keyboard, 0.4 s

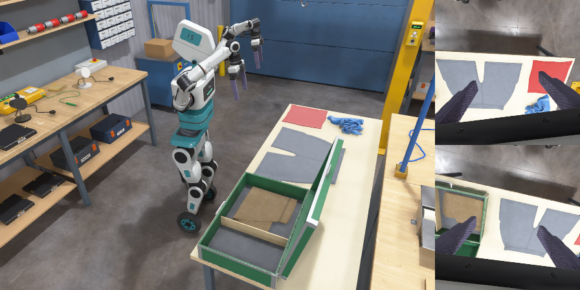R 98 780 1630, 16 99 -6, 38 0 92, 128. L 247 780 2067, 17 99 -4, 25 0 97, 128. Base. Camera 1319, -2 57 82, 100 4 0

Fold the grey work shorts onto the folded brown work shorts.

R> w1 L> w1 B 23 -1 -5.4
